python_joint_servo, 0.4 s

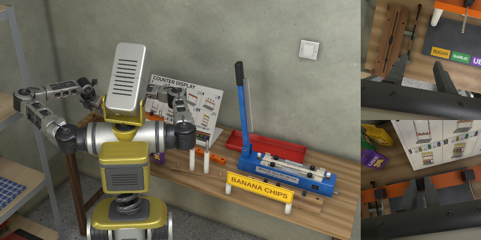R joints 90 0 -92 64 -119 90 95, 584 -7 170, 43 -25 -87, -51 -86 0, 15. L joints 108 49 -109 104 -96 63 27, 527 197 195, 41 -11 -91, -48 -87 -11, 50. Torso joints 369. Base. Camera -1276 -154 1294, 84 -3 -54, -4 -100 0
right.servo_j([1.567, 0.005, -1.610, 1.115, -2.080, 1.572, 1.651])
right.gripper.move(0.015)
left.servo_j([1.881, 0.855, -1.903, 1.811, -1.684, 1.092, 0.471])
left.gripper.move(0.050)
torso.move(0.369)
base.move(0.000, 0.000, 0.000)

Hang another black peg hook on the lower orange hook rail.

right.servo_j([1.565, 0.008, -1.611, 1.121, -2.080, 1.571, 1.655])
right.gripper.move(0.032)
